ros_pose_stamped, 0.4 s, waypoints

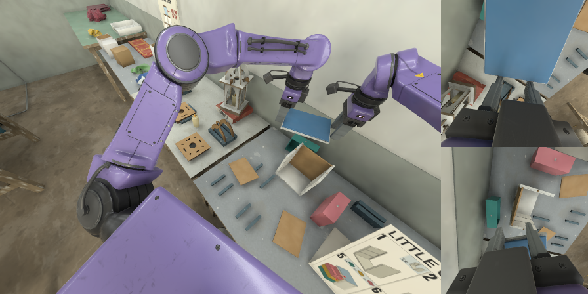R 618 -105 304, 1 -1 -100, -99 -13 -1, 44. L 594 83 305, 1 2 -100, -99 -13 -1, 45. Base. Camera 111 40 688, 48 32 -81, 55 -83 0
right_pose: {position: {x: 0.6185, y: -0.1052, z: 0.3039}, orientation: {x: -0.751, y: 0.660, z: -0.005, w: 0.000}}
right_gripper: {position: 0.0438}
left_pose: {position: {x: 0.5939, y: 0.0829, z: 0.3049}, orientation: {x: -0.752, y: 0.659, z: 0.003, w: 0.009}}
left_gripper: {position: 0.0446}
base: {forward: 0.0000, left: 0.0000, turn_left: 0.000}

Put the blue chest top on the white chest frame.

right_pose: {position: {x: 0.6174, y: -0.1001, z: 0.3052}, orientation: {x: -0.753, y: 0.658, z: -0.001, w: 0.000}}
right_gripper: {position: 0.0437}
left_pose: {position: {x: 0.5933, y: 0.0788, z: 0.3054}, orientation: {x: -0.753, y: 0.658, z: -0.005, w: 0.003}}
left_gripper: {position: 0.0444}
base: {forward: -0.0018, left: 0.0000, turn_left: -0.006}
